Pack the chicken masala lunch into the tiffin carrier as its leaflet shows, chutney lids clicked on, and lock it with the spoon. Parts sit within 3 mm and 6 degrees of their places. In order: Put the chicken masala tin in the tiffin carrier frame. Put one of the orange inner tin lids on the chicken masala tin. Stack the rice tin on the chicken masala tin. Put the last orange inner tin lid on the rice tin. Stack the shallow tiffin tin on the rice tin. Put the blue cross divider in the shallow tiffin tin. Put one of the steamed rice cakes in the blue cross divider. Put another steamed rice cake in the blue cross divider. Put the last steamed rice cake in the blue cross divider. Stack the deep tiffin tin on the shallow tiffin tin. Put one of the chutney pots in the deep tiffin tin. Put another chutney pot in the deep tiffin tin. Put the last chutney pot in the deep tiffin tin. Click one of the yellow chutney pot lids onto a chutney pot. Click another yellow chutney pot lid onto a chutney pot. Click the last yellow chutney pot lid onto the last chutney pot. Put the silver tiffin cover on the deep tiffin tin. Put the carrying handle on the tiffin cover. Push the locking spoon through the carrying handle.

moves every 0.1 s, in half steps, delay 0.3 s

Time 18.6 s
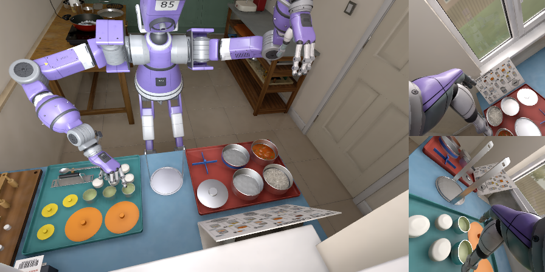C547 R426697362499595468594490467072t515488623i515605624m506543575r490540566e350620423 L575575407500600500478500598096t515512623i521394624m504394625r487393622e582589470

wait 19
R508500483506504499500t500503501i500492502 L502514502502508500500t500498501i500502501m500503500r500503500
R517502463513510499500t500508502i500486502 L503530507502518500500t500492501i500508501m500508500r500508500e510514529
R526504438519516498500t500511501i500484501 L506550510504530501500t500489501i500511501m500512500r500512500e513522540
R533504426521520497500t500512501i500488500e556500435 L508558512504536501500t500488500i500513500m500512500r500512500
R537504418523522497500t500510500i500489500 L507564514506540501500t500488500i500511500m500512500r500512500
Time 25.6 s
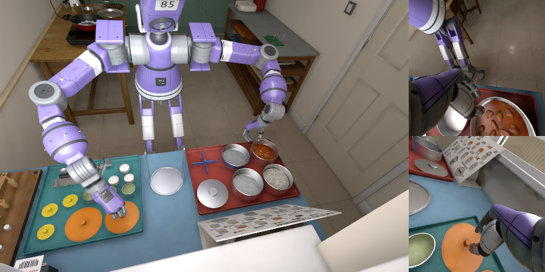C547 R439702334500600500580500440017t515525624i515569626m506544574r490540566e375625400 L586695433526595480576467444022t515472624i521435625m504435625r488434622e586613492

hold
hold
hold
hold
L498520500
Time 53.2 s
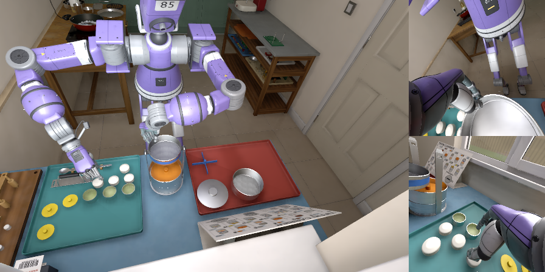C547 R410694370525596508553493415033t515514624i515580625m506543575r490540566e342615436 L462678407511599491569486429000t516460624i522447625m505448625r487452621e539616416

L500500500
R500500500 L500500500498500500500
Li498519490m500512493
L504500484496498501500e502494500
L507502463492498500500e500492500
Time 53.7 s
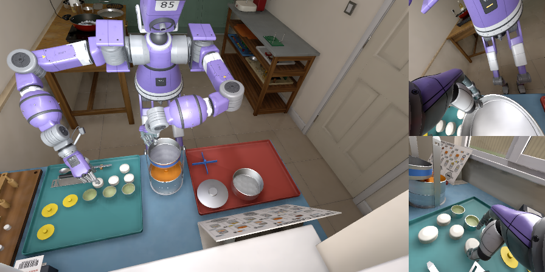C547 R405701369527596509554493416033t515514624i515580625m506543575r490540566e343617435 L462680404511599491567486427000t516460624i522447625m505448625r487452621e538618415

L512502445492498500500e495494497
L512504445e489500495
L510504455498500500500e489502495
L509504471e492502498
L509508486t502467482i501522489m499514493e496504499
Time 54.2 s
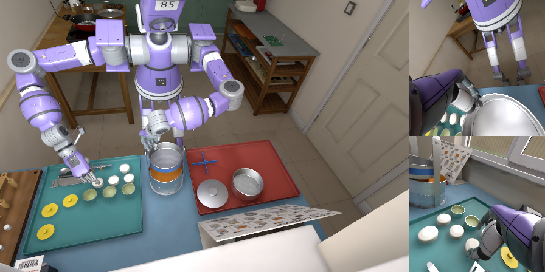C547 R405701369527596509554493416033t515514624i515580625m506543575r490540566e343616435 L464680396510599487568483429000t516460624i519446625m506448625r487452621e537617415

L508510494e500504500
L505514497e500506500
L505514497t502471485i500522490m501510495e500504500
L506512499t500486495i501510497m501505498
Lt499500500i499500500m501500500
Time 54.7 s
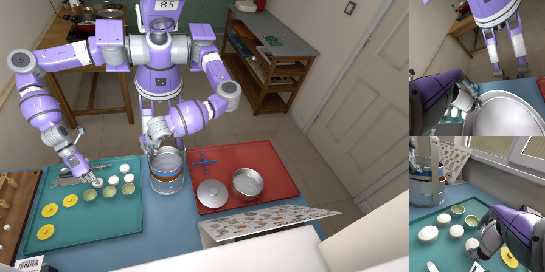C547 R405701369527596509554493416033t515514624i515580625m506543575r490540566e343617435 L464682390510599486568483429000t515458624i519445625m503448625r487452621e535618414

L508512500t499501500i499499500m500499500r500499500
Lt500501500i499498500m500498500r500498500
R500500500 Lt500502499i499499499m500498499r500497500
L502502500500500500500t500503499i499497499m500496499r500495500
Lt500509500i500491499m500490500r500490500
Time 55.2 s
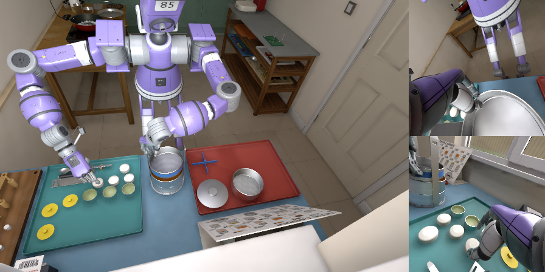C547 R405701369527596509554493416033t515514624i515580625m506543575r490540566e343617435 L464684390510599486568483429001t515460624i519442626m503446626r487451621e535618414

Li502492500m501490500
Li502497500m501494500r500491500
Lr500493500
hold
hold
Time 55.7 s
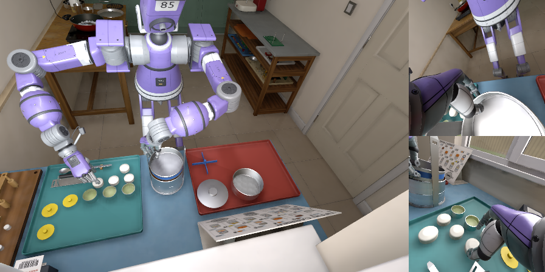C547 R405701369527596509554493416033t515514624i515580625m506543575r490540566e343617435 L465684390510598486568483429019t515469624i520434625m503436625r487441621e535619414

L502496509t500501500
L503494513t500498500i500501500m500502500r500502500
L504494511t500496500i500503500m500504500r500504500
Lm500504500r500504500
Lt500496500i500504500m500505500r500504500
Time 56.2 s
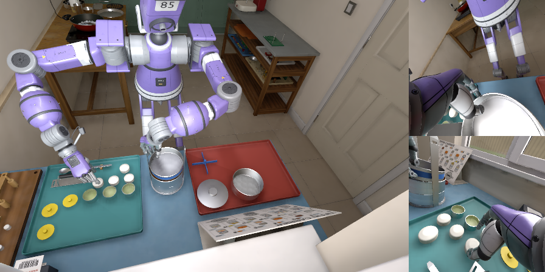C547 R405701369527596509554493416033t515514624i515580625m506543575r490540566e343617435 L465683391510598486568483429020t515470624i521435625m504436625r487435621e535619414

Lt500497500i500504500m500505500r500504500
Lt500497500m500505500r500504500
Lt500497500i500504500m500505500r500504500
Lt500501500i500504500m500505500r500505500
Li500504500m500505500r500505500
